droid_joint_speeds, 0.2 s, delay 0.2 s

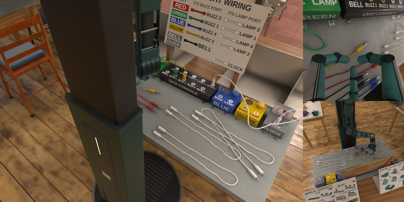R joints -67 -8 90 -33 -67 -161, 259 152 51, 16 -49 -85, -70 -67 26, 23, tips 0 -20 137, 17 10 137, -17 10 136. Torso joints 808. Base. Camera -417 -411 781, 57 43 -70, 60 -80 1

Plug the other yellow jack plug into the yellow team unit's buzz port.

[0.18, -0.01, -0.29, -0.06, 0.34, 0.02, 0.84, 0.000, 0.000, 0.000, 0.000, 0.000, 0.000, 0.000, 0.000, 0.000, 0.000, 0.000, 0.000, 0.00]
